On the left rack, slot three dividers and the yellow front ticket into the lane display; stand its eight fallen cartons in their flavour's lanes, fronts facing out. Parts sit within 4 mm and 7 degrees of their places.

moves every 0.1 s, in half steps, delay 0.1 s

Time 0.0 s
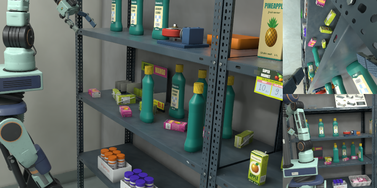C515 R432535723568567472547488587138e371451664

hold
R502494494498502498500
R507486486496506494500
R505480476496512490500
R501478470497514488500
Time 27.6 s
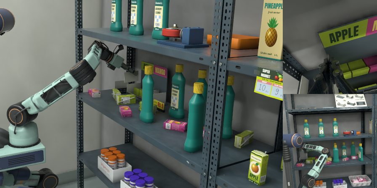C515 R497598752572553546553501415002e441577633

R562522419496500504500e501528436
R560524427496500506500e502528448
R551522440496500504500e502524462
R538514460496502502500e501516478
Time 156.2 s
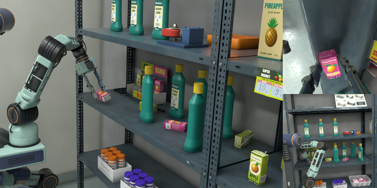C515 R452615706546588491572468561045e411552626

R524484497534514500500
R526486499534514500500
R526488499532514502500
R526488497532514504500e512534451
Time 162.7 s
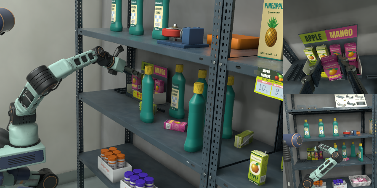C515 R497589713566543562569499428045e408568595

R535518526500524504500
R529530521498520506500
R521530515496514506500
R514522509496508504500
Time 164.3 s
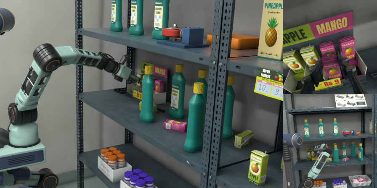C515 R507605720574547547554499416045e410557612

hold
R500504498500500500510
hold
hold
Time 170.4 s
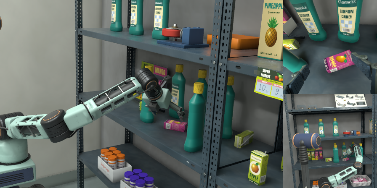C515 R538613615532567567590501456115e438605551

R536502502498494500500
R520500497498498500500
hold
R500498498
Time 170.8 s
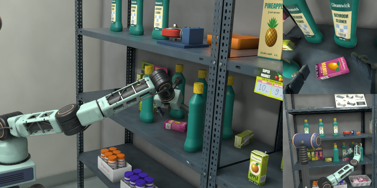C515 R543613615530568567591501459115e443603558

hold
hold
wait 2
R500498498
hold
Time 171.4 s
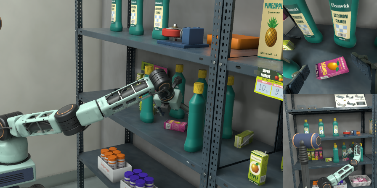C515 R543613615530568567591500459115e442603558

R500500500
hold
hold
R502512508496500502500
R501526516492502504500
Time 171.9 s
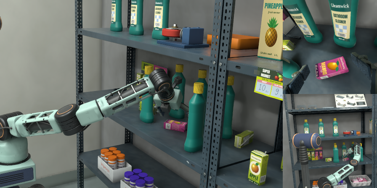C515 R543613615530568567591500459115e443603558

R503540520490502506500
R505546516490504506500
R505540514492502504500
R502526508
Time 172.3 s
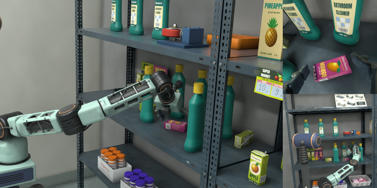C515 R544623619529574561590500457115e444604559

R502514502498500500500
hold
hold
R498500500500500500477
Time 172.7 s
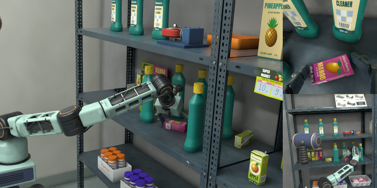C515 R544624619529575560590500457115e444605559

hold
hold
hold
R500502500
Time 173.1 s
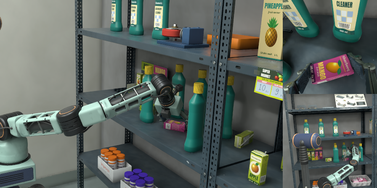C515 R544624619529575560590500457095e443604559

hold
hold
R500502500500500502497
hold
hold
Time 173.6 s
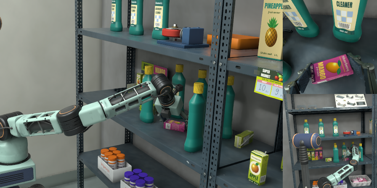C515 R544624619529575560590500457094e444604559

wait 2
R496490500e502502502
R488478497
R468464494500502500500
R445458487500504500500
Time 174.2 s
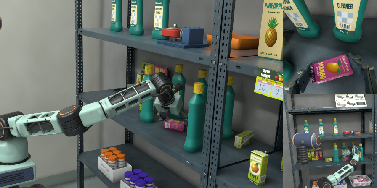C515 R541620618529575559590500456094e442603557

R421458482502504502500
R405462481502506502500e435488429
R396466491500506502500
R396472503500506502500
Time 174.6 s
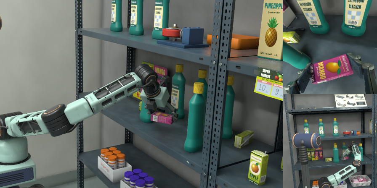C515 R521613615532575558588501452094e427600542

R397484523500508502500
R400492543500510502500e436484463
R405498561500508502500e449482476
R414502572502508500500e461474488
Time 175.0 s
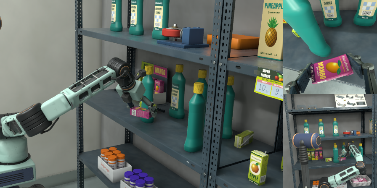C515 R502611621535576555584501446094e413595533

R426506584502508500500e474466501
R437510595502508500500e489460515
R447512600502506500500
R449512602500504500500
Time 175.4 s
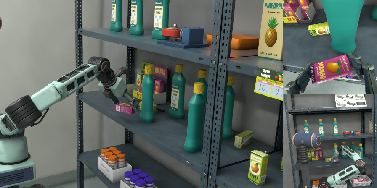C515 R487614640539575553580501440094e409586536

R453510604500504500500
R455510604502506500500e513442553
R455514604502506500500
R455514600502504500500
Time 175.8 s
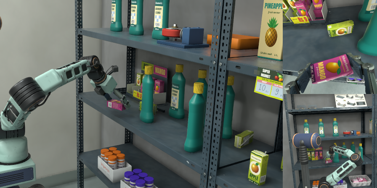C515 R475617664542575551577500436094e411572548

R457516592502504498500
R464516580502504498500
R475518559500502500500
R484516537500502500500
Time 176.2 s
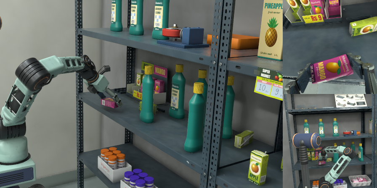C515 R468621680544575549574500433094e410560563

R493516518
R498514506
hold
hold
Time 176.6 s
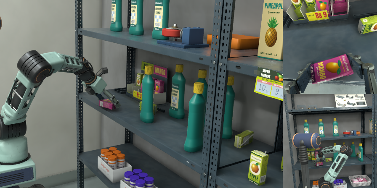C515 R466624684545575549574500433094e410558566

hold
R500500500500500500521
hold
hold
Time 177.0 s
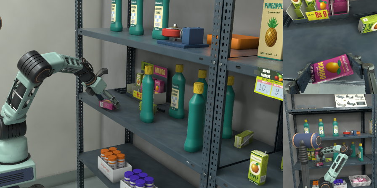C515 R466624684545575549574500433100e410558566

hold
hold
hold
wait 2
Re521518489
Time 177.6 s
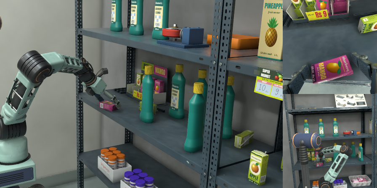C515 R466624684545575549574500433115e410558566

Re545540480
Re557554479
Re563560483
Re563562487
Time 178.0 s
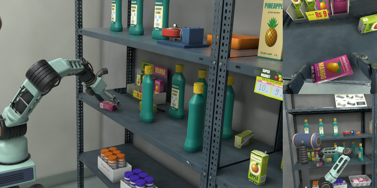C515 R466624684545575549574500433115e421568562

Re562566493
R500502500e562570499
R500502500e560572503
Re558574509
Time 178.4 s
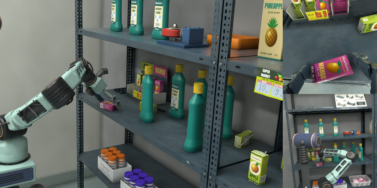C515 R466624684545575549574500433115e435584561

Re555574517
R502502500e545566516
Re525538513
hold
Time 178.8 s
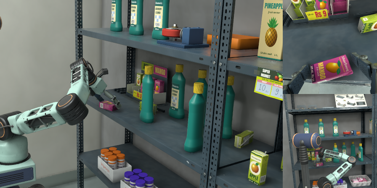C515 R466624684545575549574500433115e444597564

hold
R500500500500500502500
hold
R500496500502502502500
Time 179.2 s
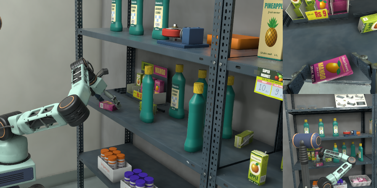C515 R466624684544575549574500433115e444597564

R500486498504504506500
R502474494506506510500
R504464490507508518500
R505458488511510525500
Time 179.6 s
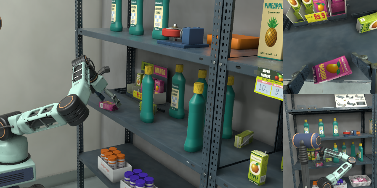C515 R467619682540576550571509430115e443596564

R505464486513512529500e502508498
R505474484511514531500e504512498
R505484486511516531500e504512498
R503488488511518531500
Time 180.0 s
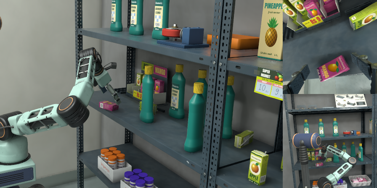C515 R468613679528580554559530425115e444598563

R503492488511518531500
R501496488509516530495
R501500488509516530500
R503502488508518532487
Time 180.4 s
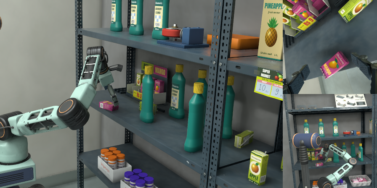C515 R468612677516581556540547421110e444600562

R503502488506518532500
R500502490507518530490e504516498
R500502490507518530500
R500502490506518532491
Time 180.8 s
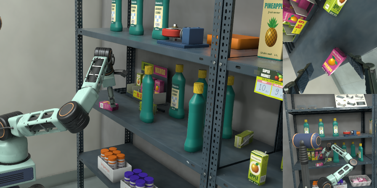C515 R468612674505581559515558420095e444603561

R502502490506518532500
R502504492505518530491
R502504494505516530500
R502502494504516532491
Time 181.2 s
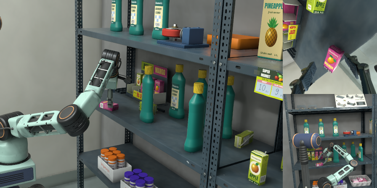C515 R469612673494578562491562422080e444605560

R504502494502518532500e504512500
R504502496502518532492
R506504500502518532500
R508502500500518532500
